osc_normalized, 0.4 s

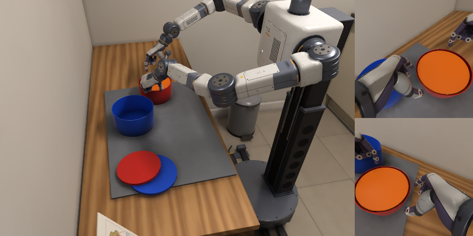R 545 -423 122, 3 33 -94, 99 -11 -1, 49, tips 15 3 124, 15 90 125, 6 44 73, -10 40 66, -21 39 59. L 592 -239 121, -15 -32 -93, -92 38 2, 50, tips 15 -2 125, 15 -91 125, 6 -44 74, -10 -40 65, -22 -39 59. Base. Camera 739 955 935, -17 -75 -64, -97 23 -1

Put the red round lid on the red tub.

[0.020, 0.055, 0.114, 0.000, 0.000, 0.000, -0.03, 0.000, 0.000, 0.000, 0.000, 0.000, 0.000, 0.000, 0.000, 0.000, 0.000, 0.000, 0.000, 0.000, 0.000, 0.000, 0.018, 0.054, 0.115, 0.000, 0.000, 0.000, -0.04, 0.000, 0.000, 0.000, 0.000, 0.000, 0.000, 0.000, 0.000, 0.000, 0.000, 0.000, 0.000, 0.000, 0.000, 0.000, 0.000, 0.000, 0.000]
